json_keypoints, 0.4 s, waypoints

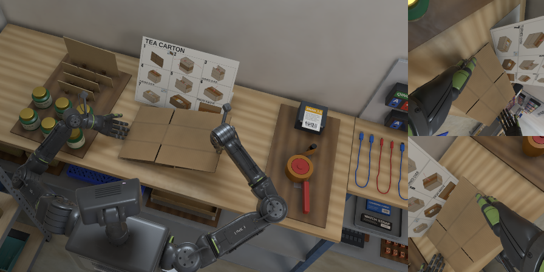R 526 -123 184, 19 78 -60, 38 -62 -69, 32, tips 55 104 75, 26 143 97, 4 160 94, -18 151 89, -40 121 88. L 516 188 112, 24 -97 3, -37 -7 92, 30, tips 56 -104 74, 27 -143 96, 5 -153 102, -17 -145 97, -39 -118 91. Base. Camera -322 -288 1582, 51 10 -85, 29 -95 7
{"right": {"points": [503.5, -216.6, 255.6, 516.5, -106.9, 202.0, 536.2, -139.4, 165.9], "thumb": [55.3, 104.0, 74.5], "index": [26.5, 143.3, 97.1], "middle": [4.5, 159.6, 93.7], "ring": [-17.6, 151.2, 89.1], "little": [-39.5, 120.7, 88.1]}, "left": {"points": [487.0, 304.6, 109.2, 506.8, 186.5, 135.2, 525.3, 189.9, 89.3], "thumb": [55.9, -103.6, 74.2], "index": [27.1, -143.1, 96.4], "middle": [4.5, -153.3, 102.4], "ring": [-17.3, -145.5, 96.6], "little": [-38.9, -118.2, 90.9]}, "base": [0.0, 0.0, 0.000]}

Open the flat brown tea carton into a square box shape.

{"right": {"points": [502.1, -146.7, 295.3, 515.0, -39.4, 238.8, 531.7, -65.6, 209.2], "thumb": [56.0, 103.7, 74.8], "middle": [4.5, 140.2, 114.0], "ring": [-17.4, 132.8, 108.5], "little": [-40.2, 123.0, 84.9]}, "left": {"points": [485.8, 309.6, 91.2, 504.6, 196.5, 133.7, 521.9, 192.8, 90.4], "thumb": [55.3, -103.4, 74.7], "index": [27.2, -143.8, 96.6], "middle": [1.7, -151.0, 103.9], "ring": [-21.5, -141.1, 101.1], "little": [-40.0, -123.0, 85.1]}, "base": [-0.1, 0.0, 0.001]}
